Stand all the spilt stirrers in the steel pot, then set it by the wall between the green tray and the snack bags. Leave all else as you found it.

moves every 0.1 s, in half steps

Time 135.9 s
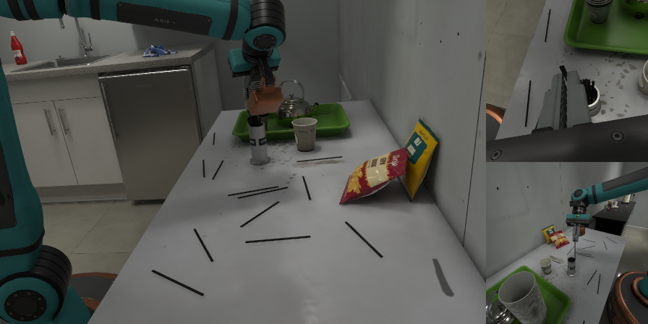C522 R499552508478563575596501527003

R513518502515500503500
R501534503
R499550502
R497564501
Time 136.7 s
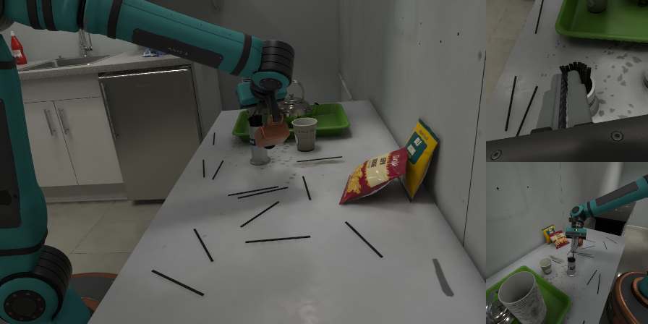C522 R500570509478560577596500528016

R497512501
hold
hold
hold
R493478500485502497508
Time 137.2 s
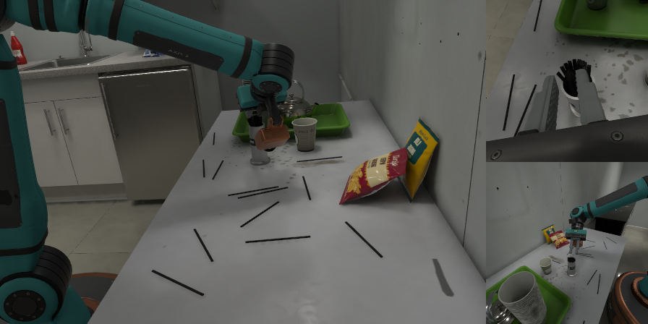C522 R500571509478560577596500528020

R484460502470504494500
R461450512458506491500
R438460524456506490500
R421484531456506490500
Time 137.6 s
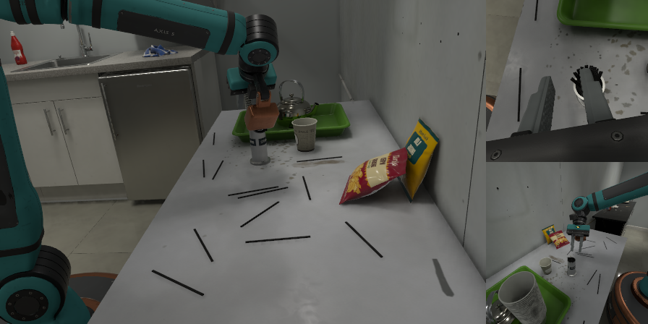C522 R496565510482574565597502525028

R417504534456506490500
R418522532455506492500
R421532531455506492500
R422540530455506492500
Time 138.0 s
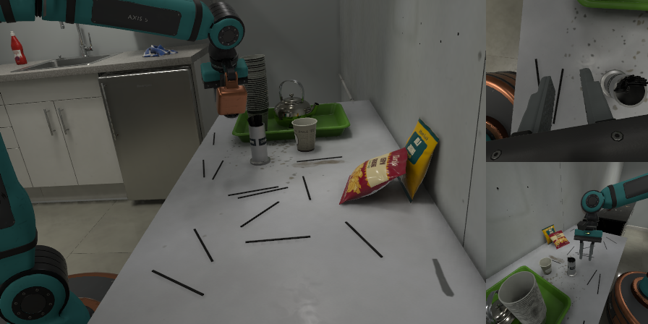C522 R480568517490592539598503520028

R423546528458506491500
R430550525458506491500
R434556523457504493500
R441564520455504492500
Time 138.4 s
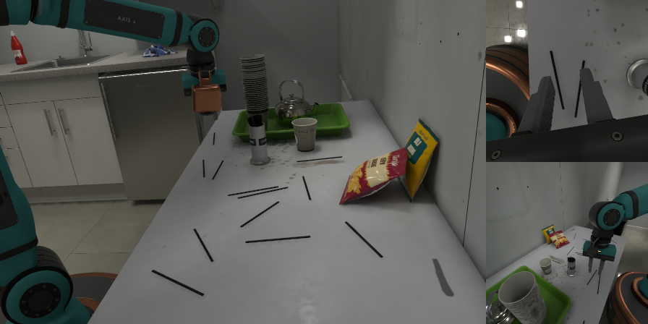C522 R468577522496599512599502516028

R448568516455506492500
R461566508455506492500
R474556502460506492500
R487534501473502494500
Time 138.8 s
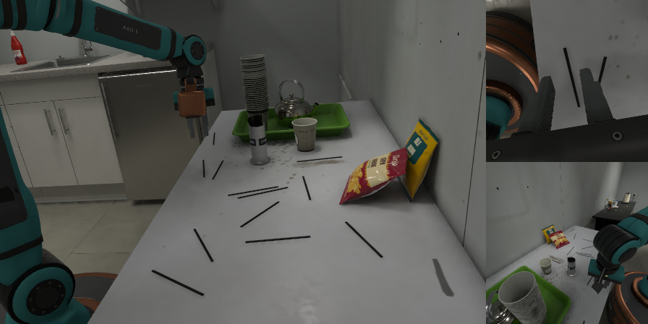C522 R461588524501599487599501512028

hold
R497500498497500501500
hold
hold
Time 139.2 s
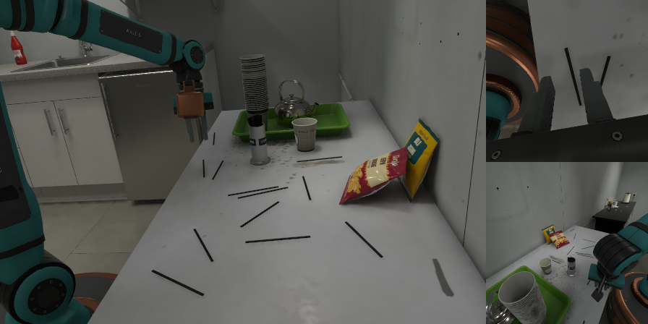C522 R460591524503598479599500511028

R499514490484500499496
R502528479469500496500
R503544478457500495500
R502546479456500494500
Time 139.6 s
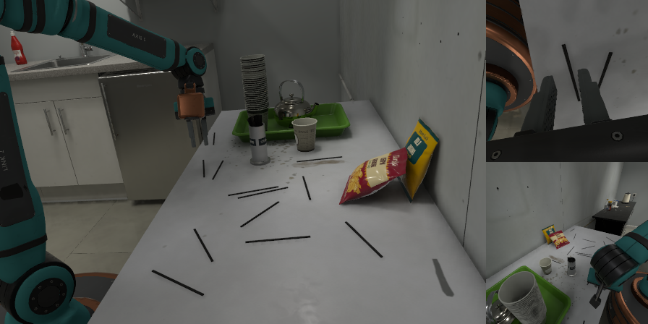C522 R460596521504593464599500511024

R500544486455500496500
R498540492455500496500
R498530496455500496500
R498520499457500495500
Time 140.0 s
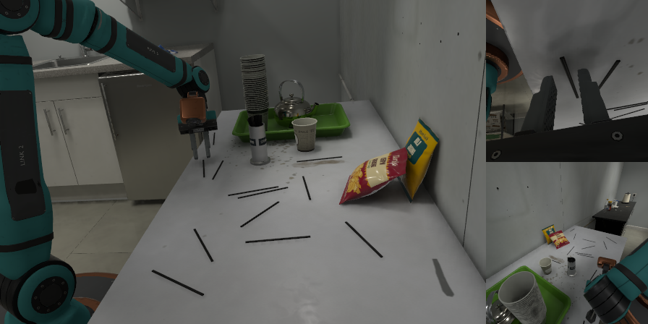C522 R461603520506582442599501511024

R497510501472500495500
R497504501
hold
hold
